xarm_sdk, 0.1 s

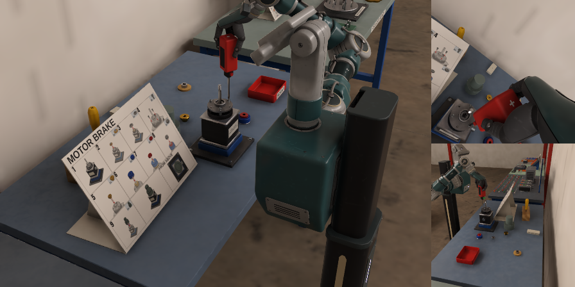R 412 -349 1104, 2 1 -100, 100 1 2, 31, tips 34 22 123, 19 71 125, 5 64 123, -10 43 56, -22 42 51. Base. Camera -279 973 1803, 40 -71 -57, -88 -48 -2
arm.set_servo_cartesian([412.1, -349.2, 1104.0, 179.0, -0.4, 90.8])
arm.set_gripper_position(274)
arm.move_thumb(33.7, 21.5, 123.3)
arm.move_index(19.4, 71.3, 125.1)
arm.move_middle(4.9, 63.6, 123.4)
arm.move_ring(-9.9, 43.1, 55.9)
arm.move_little(-21.9, 41.8, 51.1)
base.move(0.0, 0.0, 0.0)

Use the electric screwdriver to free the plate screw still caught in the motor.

arm.set_servo_cartesian([412.0, -346.5, 1103.8, 179.5, -0.6, 93.2])
arm.set_gripper_position(142)
arm.move_thumb(10.8, 64.9, 104.5)
arm.move_index(20.9, 47.0, 117.4)
arm.move_middle(5.4, 51.2, 117.7)
arm.move_ring(-10.1, 42.6, 55.7)
arm.move_little(-21.4, 41.4, 51.4)
base.move(0.0, -0.1, 0.0)
